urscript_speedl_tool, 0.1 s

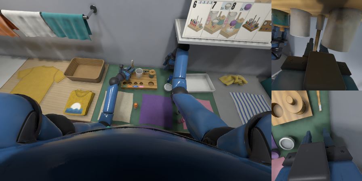R 257 607 563, -25 96 14, 10 -12 99, 41. L -33 606 538, 54 26 80, -83 0 56, 24. Base. Camera 725, 0 88 47, 100 0 0

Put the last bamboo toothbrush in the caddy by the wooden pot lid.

speedl(in_tool([0.000, 0.000, 0.000, 0.00, 0.00, 0.00]), a=5) # right
rq_move(145) # right
speedl(in_tool([-0.007, 0.004, -0.073, 0.00, 0.00, 0.00]), a=5) # left
rq_move(189) # left
set_base([0.000, 0.000, 0.00])
